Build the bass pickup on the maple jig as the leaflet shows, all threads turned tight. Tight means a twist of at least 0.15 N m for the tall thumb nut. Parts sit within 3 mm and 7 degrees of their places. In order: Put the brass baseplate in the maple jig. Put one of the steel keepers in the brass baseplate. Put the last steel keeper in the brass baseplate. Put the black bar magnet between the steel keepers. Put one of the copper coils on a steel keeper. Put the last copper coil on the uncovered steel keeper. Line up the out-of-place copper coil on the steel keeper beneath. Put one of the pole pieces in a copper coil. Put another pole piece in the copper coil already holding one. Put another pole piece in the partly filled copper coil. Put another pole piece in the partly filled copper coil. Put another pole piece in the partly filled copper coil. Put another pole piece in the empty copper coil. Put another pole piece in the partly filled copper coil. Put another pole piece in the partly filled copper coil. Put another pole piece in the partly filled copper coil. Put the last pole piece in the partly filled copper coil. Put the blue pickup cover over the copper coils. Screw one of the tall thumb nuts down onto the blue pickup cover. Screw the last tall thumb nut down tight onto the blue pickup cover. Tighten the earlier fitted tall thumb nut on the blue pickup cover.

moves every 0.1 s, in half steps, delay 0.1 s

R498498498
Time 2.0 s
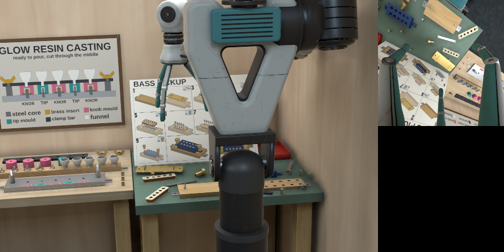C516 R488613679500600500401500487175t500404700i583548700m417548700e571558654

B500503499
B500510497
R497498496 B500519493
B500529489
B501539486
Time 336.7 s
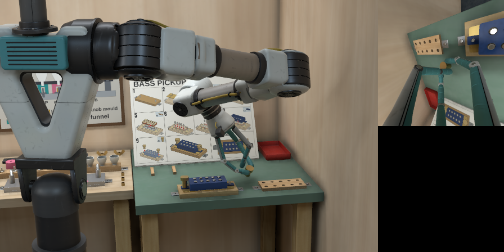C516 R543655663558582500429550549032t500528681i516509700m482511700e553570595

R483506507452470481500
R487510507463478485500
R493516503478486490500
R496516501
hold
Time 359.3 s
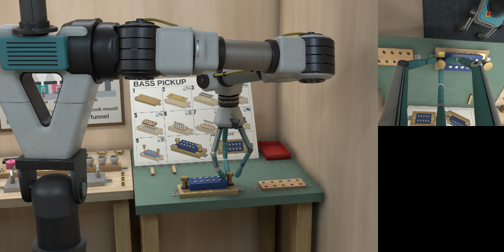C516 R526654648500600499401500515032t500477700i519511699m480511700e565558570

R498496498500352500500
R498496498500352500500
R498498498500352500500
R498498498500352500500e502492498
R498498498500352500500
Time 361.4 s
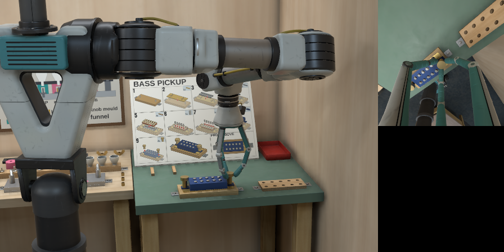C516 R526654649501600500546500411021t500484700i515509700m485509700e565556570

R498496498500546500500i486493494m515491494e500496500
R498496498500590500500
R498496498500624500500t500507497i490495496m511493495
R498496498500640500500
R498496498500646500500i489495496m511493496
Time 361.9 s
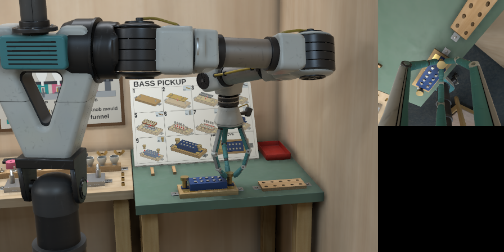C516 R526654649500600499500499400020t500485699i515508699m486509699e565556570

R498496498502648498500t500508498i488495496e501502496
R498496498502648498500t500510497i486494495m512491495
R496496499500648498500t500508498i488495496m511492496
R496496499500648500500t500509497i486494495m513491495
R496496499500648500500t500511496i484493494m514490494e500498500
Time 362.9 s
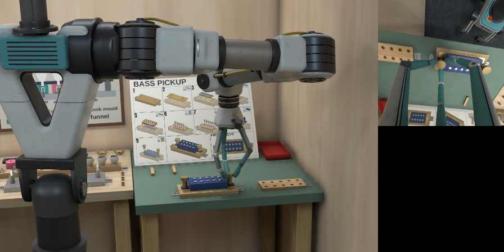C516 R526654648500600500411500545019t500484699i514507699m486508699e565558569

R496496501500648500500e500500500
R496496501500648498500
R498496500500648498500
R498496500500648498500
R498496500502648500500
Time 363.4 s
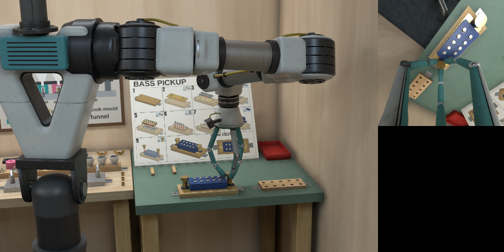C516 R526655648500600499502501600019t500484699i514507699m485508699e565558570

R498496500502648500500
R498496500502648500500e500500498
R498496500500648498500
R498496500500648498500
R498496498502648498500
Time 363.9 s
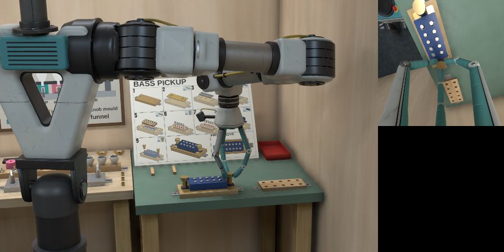C516 R526655648500600499586500550019t500484699i513508699m485508699e565559569

R498496498502648500500
R498496498502648500500e502500491
R498496498500640500500
R498496498500602500500
R498496498500558500500i485492494m517492493
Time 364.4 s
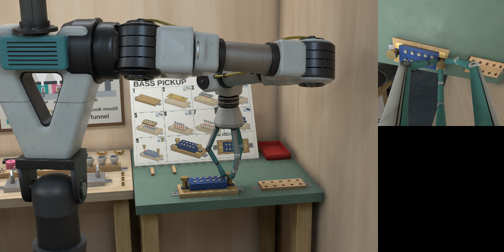C516 R526655648500600499591500458019t500484698i513508699m485508699e565560569

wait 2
Rt500507498i490495496m511494496
hold
Rt500504499i495497498m506497498
Rt500501500i499500500m501500500
Rt500499500i501500500m499500500
Rt500499500i501501500m499501500
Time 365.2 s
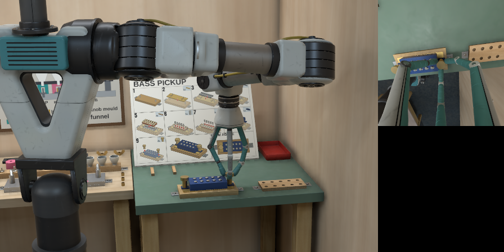C516 R526654649500600500586500449024t500483699i516509699m483510699e565560569

Rt500498500i501501500m499501500
Rt500497500i502501500m498501500
Ri502501500
Rt500498500i503501500m498501500
Rt500498500i502501500
hold
R498496498500476498500t500498500
R497494496500432498500i501501500m499500500
R495494497500392498500
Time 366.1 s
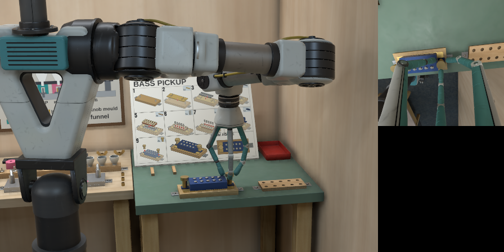C516 R526654648500600499591499459032t500477699i519511699m481511700e565560569

R497494496500366500500e503492493
R498496498500358500500
R498496498500354500500
R498498498500352500500
R498498498500352500500
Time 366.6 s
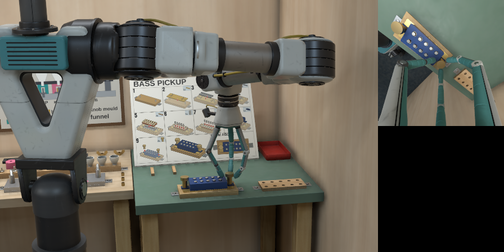C516 R526654648501600500586499551033t500477699i520512699m480511700e565559569

R498498498498352500500e500492502
R498498498498352500500
R498496498498352500500
R498496498500352500500
R498496498500352500500
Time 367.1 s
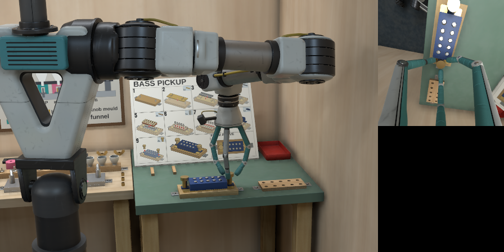C516 R526654648500600500491500600033t500477699i520512699m480511700e565558569

R498498498500352500500
R498498498500354500500e500490502
R498498498500354500500
R498496498500352498500
R496496499500352498500
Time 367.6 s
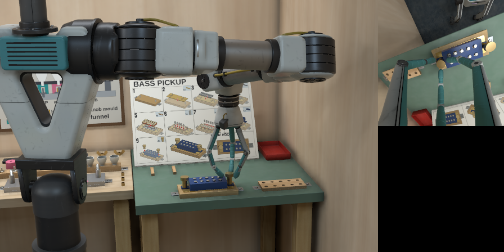C516 R526654648500600500410500544033t500477699i520512699m480511700e565557569

R498498498498352498500
R498498498498352500500
R498498498498352500500
R497498496500352500500e501496496
R497498496500352500500
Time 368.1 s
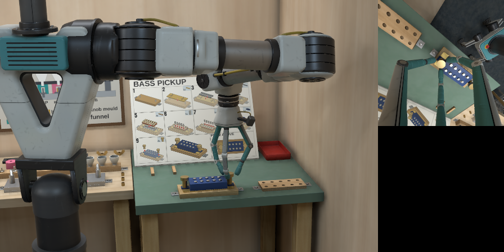C516 R526654648500600500411500455033t500477699i520512699m480511700e565557569

R498496498500352500500
R498496498500352500500
R498496500500354500500e502492498
R498498498500354500500
R498498498500352500500
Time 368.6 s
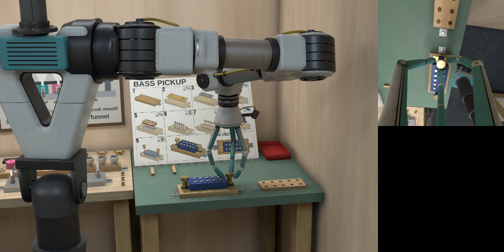C516 R526654648500600500501500400033t500477699i520512699m480511700e565556570

R498498498500376500500
R498496498500420500500
hold
hold
hold
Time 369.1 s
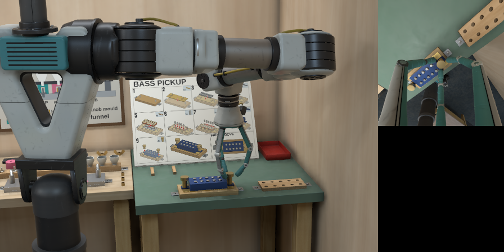C516 R526654648500600500545500411033t500477699i520512699m480511700e565556570

hold
Rt500501501i498499501m503499500
Rt500507501i494496501m508496500
Rt500511500i490494500m511494500
Ri493496500m506497500
Rt500503498i494497497m506497497
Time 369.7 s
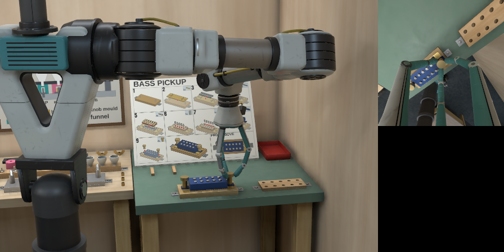C516 R526654648500600500545500411021t500484700i515509701m485509701e565556570

Rt500508496i487493494m512493494
R498498498500506500500t500510495i485492493m515491493
R498496498500544500500t500508497i488494495m511493495
R498496498502588500500m511493496e500500498
R498496498502624500500
R498496498502640498500
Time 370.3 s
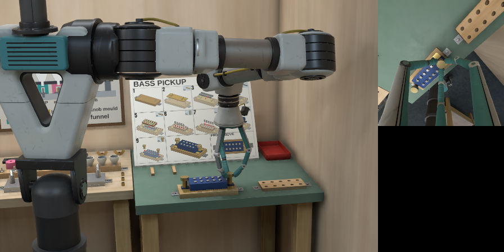C516 R526654648500600500510500400020t500484699i515508699m486508699e565556569

R498496498500646500500
R498496498500648500500e500500500
R498496498500648500500t500510497i486493495m514492495
R498496498502648500500t500511497i484492494m515491494
R498496498500648500500m516490493
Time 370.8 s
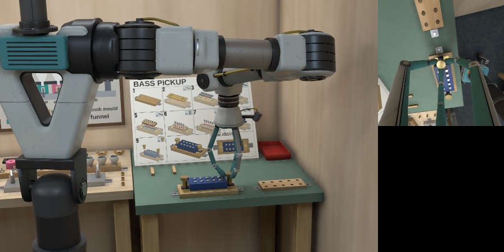C516 R526654648500600500421500439020t500484699i515508699m486508699e565556569

R498496498500648500500i483492493
R498496498500648500500t500511496
R496496499500648500500i483492494e501500496
R496496499502648498500
R496496499502648498500
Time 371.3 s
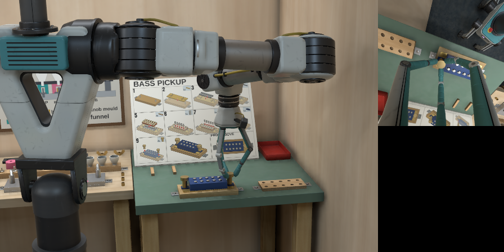C516 R526654648500600500404500526019t500484698i514508699m486508699e565557569

R496496499500648500500
R498496498500648500500
R498496498500648500500e501500496
R498496498502648500500
R498496498502648500500
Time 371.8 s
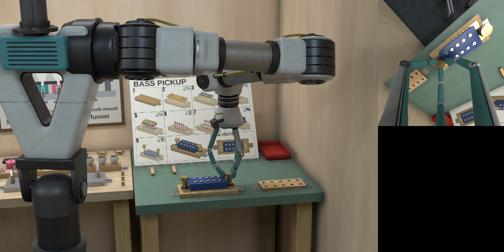C516 R526654648500600500472501596019t500483698i514508699m486507699e565558569

R498496498502648500500
R498496498500648500500e501502496
R496496499500648500500
R496496499502648500500
R496496499502648500500
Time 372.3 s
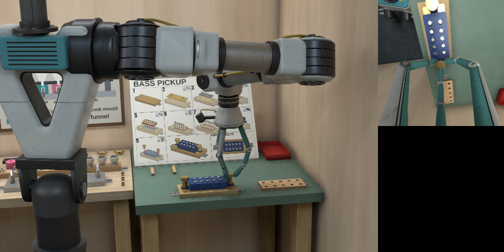C516 R526654648500600500575500567019t500484698i514508699m486507699e565559569

R498496498502646500500i485491494e500500498
R498496498500646500500
R498496498500648500500
R496496499502640500500
R496496499502604500500
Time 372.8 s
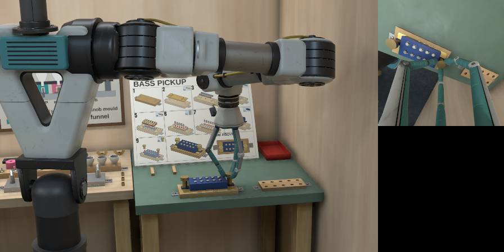C516 R526654648500600500596500472019t500484698i514508699m486508699e565560569

hold
R498496498500524500500t500507499i490494497m512494496
Rt500508498i488493496m513492495
Rt500509497i486492494m515491494
Rt500507498i489494496m511493496
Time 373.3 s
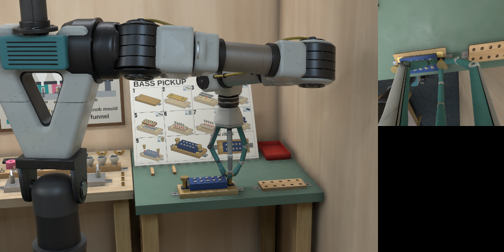C516 R526654648500600500586500448020t500484699i514508699m486508699e565560568

Rt500503499i494497498m506496498
Rt500500501i500500501m501500500
Rt500499500i501500500m499501500
Rt500499500i501501500m499501500
R498498498t500498499i502501499m499501499
Rt500497500i502501500m498501500
Ri503501500m498501500
Rt500498500i503501500m498501500
R498498498500476500500t500498500i502501500m498501500
R498498498500432500500i501501500
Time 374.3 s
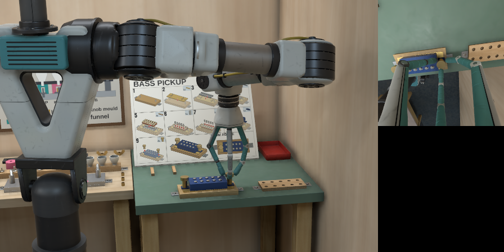C516 R526654648500600500586500449030t500479699i519510699m482511699e565560568

R496498499500390500500e500492502
R496498499500366500500
R498496498500356500500
R498496498500354500500
R498496498500352500500m499500500
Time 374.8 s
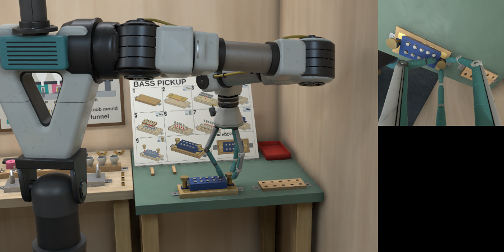C516 R526654648500600500594500533032t500478699i520511699m481511699e565559569

R498498498500352500500
R498498498500352500500e500492502
R498498498500352500500
R498496498500352500500
R498496498498352500500
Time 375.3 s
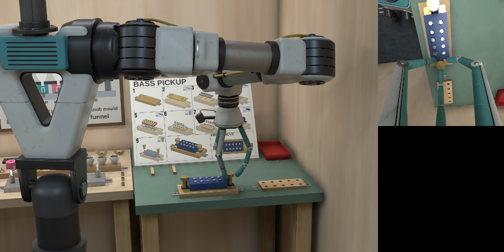C516 R526654648500600500521500598032t500478699i520511699m480511699e565558569

R498498498500352498500
R498498498500352500500
R498498498500352500500e502492498
R498496498500352500500
R498496498500352500500
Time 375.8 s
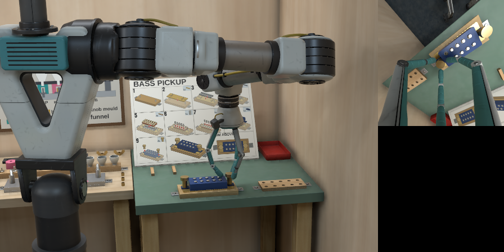C516 R526654649500600500427500569032t500478699i520511699m480511699e565558569

R498498498500352500500
R498498498500352500500
R498498498500352500500e499494504
R498498498500352498500
R498496498500352500500
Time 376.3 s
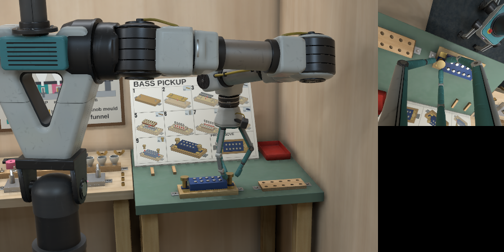C516 R526654649500600500404500474032t500478699i520511699m480511699e565557570

R498498498500352500500
R498496498500354500500
R498496498500354500500
R498498498500352500500e502492498
R498498498500352500500
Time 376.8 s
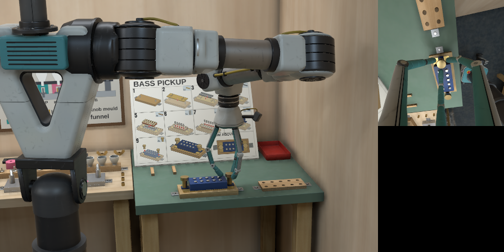C516 R526654649500600500462500407032t500478699i520511699m480511699e565557570

R498498498500352500500
R497498496500376500500
R498496498500420500500
hold
hold
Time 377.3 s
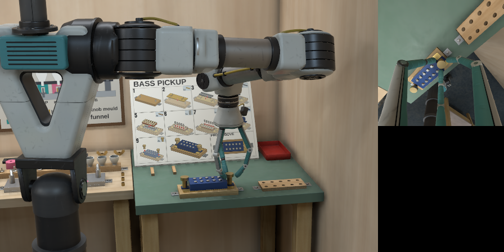C516 R526654648500600500543499410032t500478699i520511699m480511699e565556570

hold
R498498498
Rt500501500i498499500m502499500
Rt500507500i493496500m507496500
Rt500510500i490494500m510495500
Rt500511500i490495500m510495500
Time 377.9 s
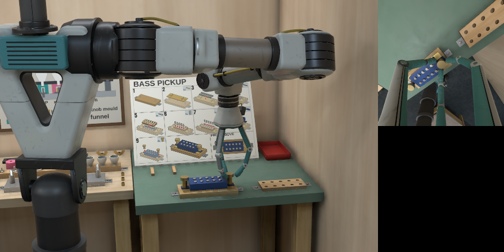C516 R526654649500600500546500411024t500482699i516509700m484509699e565556570

Rt500500499i496498498m503498498
Rt500505497i489494495m510494495
Rt500510495i483491492m516491492
Rt500511496i482491493
R498496498500506500500m516492494
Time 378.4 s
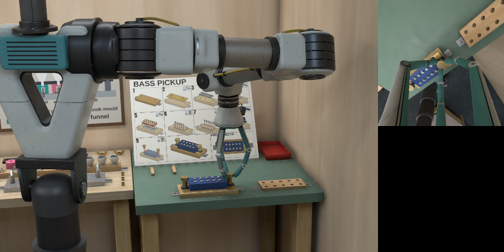C516 R526654648500600499546499411020t500484698i515508699m485508699e565556570

R498496498500544500500
R498496498502590500500
R498496498502624500500e501498496
R498496498502640500500
R498496498500646500500
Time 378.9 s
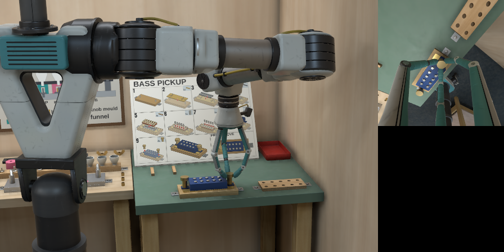C516 R526654649500600500491500400019t500485698i515507699m485508699e565556570

R498496498500648500500
R496496499500648500500
R495496497500648500500
R496496499500648500500e501500496
R496496499500648500500
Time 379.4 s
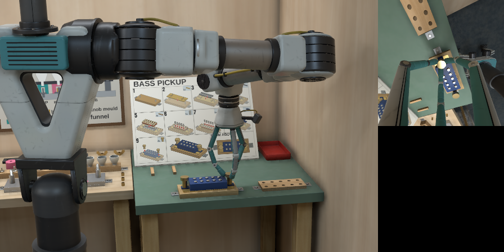C516 R526654648500600500415500447019t500484698i515507699m486508699e565557569

R496496499500648498500i482493493
R496496499500648498500
R496496499500648500500
R496496499502648500500e501498496
R496496499502648500500
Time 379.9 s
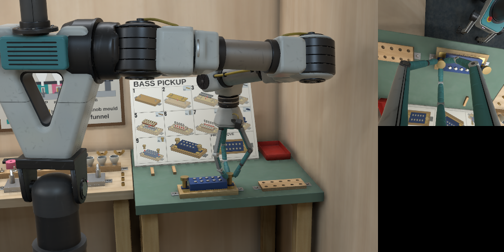C516 R526655648500600500416500554020t500484698i515507699m486507699e565558569

R496496499502648500500
R496496499500648500500
R496496499500648500500
R496496501500648500500
R496496501500648500500
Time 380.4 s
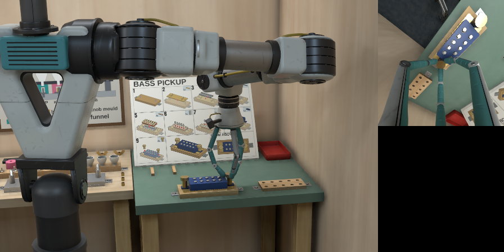C516 R526655648500600500502500600020t500484698i514507699m485507699e565559569

R496496499500648500500e501500496
R496496499502648500500
R498496500502648498500
R498496500502648498500
R498496500500648500500m517493494
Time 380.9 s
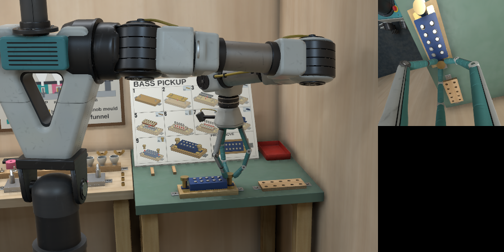C516 R526655648500600500586500551020t500484698i514508699m485507699e565559569

R498496500500648500500e501500496
R498496498502648500500
R498496498502640500500
R498496498502604500500
hold
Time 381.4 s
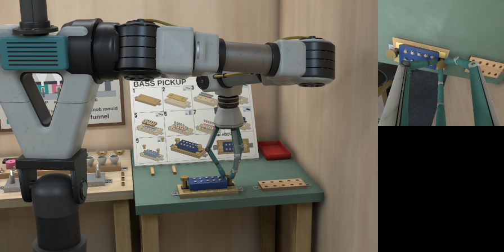C516 R526655648500600500591500458019t500484698i514508699m485508699e565560568

R498496498500524500500
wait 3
Rt500505498i491496497m509496497
Rt500501500i499500500m500500501
Rt500499500i501500500m499500500
Rt500498500i501501500m499501500
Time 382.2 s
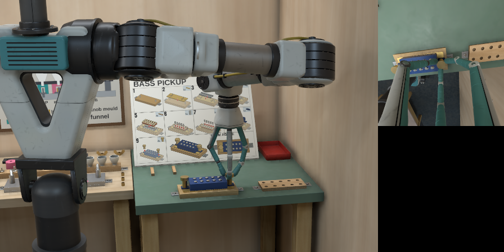C516 R526654648500600500586500449025t500482698i516509699m483509699e565560568

R498498498t500498500i501501500m499501500
Rt500497500i502501500m498501500
Rt500499500
Rt500499500i503501500m498501500
Rt500498501i502501500m499501500
Rm499501500
R498498498500474500500t500498501i501501500m499501500
R498496498500430500500t500498500
R498496498500388500500m500501500e502492498
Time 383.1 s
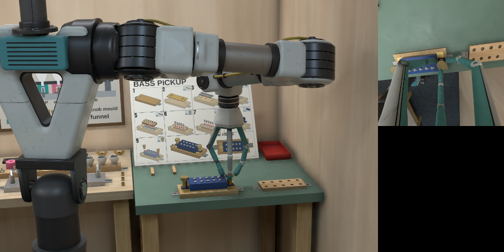C516 R526655648500600500589500454032t500478699i520511700m480511700e565560568

R498496498500362500500t500499500
R498496498500352500500
R498496498500348500500
R498498498500348500500
R498498498500348500500e500492502
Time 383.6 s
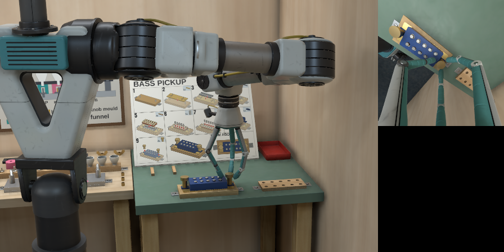C516 R526654649500600500589500545033t500477699i520511700m480511700e565559569

R498498498500348500500
R498496498500346500500
R497496496500346500500
R497498496500346500500
R497498496500348500500
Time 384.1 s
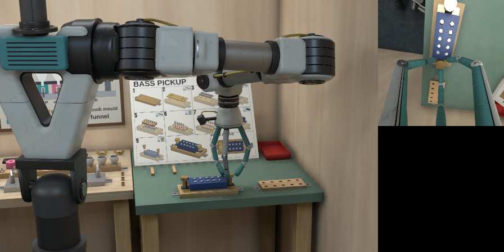C516 R526654648500600500504500600033t500477699i520511700m480511700e565558569

R498498498500348500500e500490502
R498498498500348498500
R498496498500348498500
R498496498500348500500
R498496498500346500500
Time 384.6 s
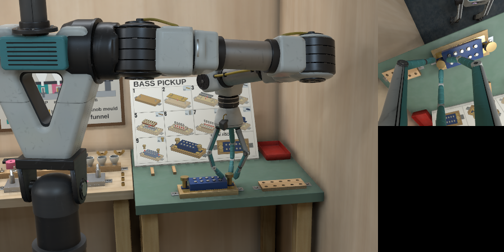C516 R526654648500600500415500553033t500477699i520511700m480511700e565557569

R498498498500346500500
R498498498500346500500
R498498498500348500500e500490502
R498496498500348500500
R498496498500348500500
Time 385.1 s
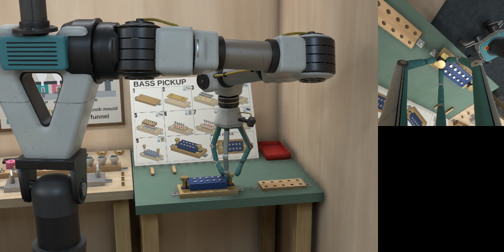C516 R526654648500600500412500452033t500477699i520511700m480511700e565556570

R498496498500348500500
R498498498500348500500
R498498498500346500500
R498498498500372500500
R498498498500416500500
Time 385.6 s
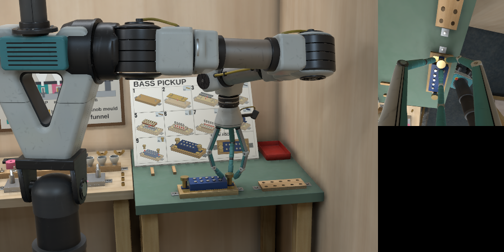C516 R526654648500600500498500400033t500477699i520511700m480511700e565556570

hold
hold
hold
hold
Rt500502500i497499500m503498500
